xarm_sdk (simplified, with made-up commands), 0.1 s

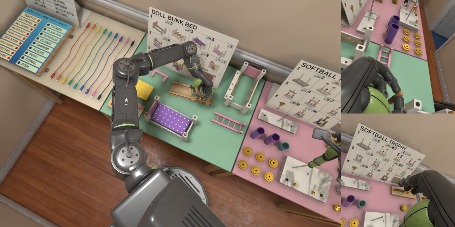R 478 -129 1206, 0 0 -100, 100 0 0, 96, tips 15 -12 123, 21 106 124, 4 106 125, -13 107 122, -28 104 102. L 422 274 920, -71 -45 -54, -64 74 22, 0, tips 18 -36 106, 19 -56 108, 6 -44 65, -10 -41 58, -22 -41 52. Base. Camera 94 87 1829, 20 24 -95, 75 -66 -1
right.set_servo_cartesian([477.8, -129.0, 1206.3, -179.9, 0.0, 90.0])
right.set_gripper_position(850)
right.move_thumb(15.0, -12.0, 123.1)
right.move_index(21.1, 105.6, 124.2)
right.move_middle(4.0, 106.3, 125.3)
right.move_ring(-12.5, 106.7, 121.6)
right.move_little(-28.1, 104.4, 102.2)
left.set_servo_cartesian([421.6, 273.8, 919.6, 158.2, -54.1, -121.2])
left.set_gripper_position(0)
left.move_thumb(17.6, -35.7, 106.2)
left.move_index(19.0, -55.6, 107.6)
left.move_middle(6.3, -44.2, 65.1)
left.move_ring(-10.4, -41.3, 57.8)
left.move_little(-21.6, -40.6, 52.2)
base.move(0.0, 0.0, 0.0)

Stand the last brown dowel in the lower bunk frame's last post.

right.set_servo_cartesian([477.6, -128.9, 1206.3, -179.9, 0.1, 90.0])
left.set_servo_cartesian([398.1, 253.0, 916.1, 159.4, -66.4, -124.3])
left.set_gripper_position(5)
left.move_thumb(18.4, -38.9, 105.1)
left.move_index(19.6, -51.8, 105.6)
left.move_middle(6.3, -44.2, 65.0)
left.move_ring(-10.6, -41.5, 57.6)
left.move_little(-21.3, -40.6, 52.1)
base.move(0.0, 0.1, 0.0)
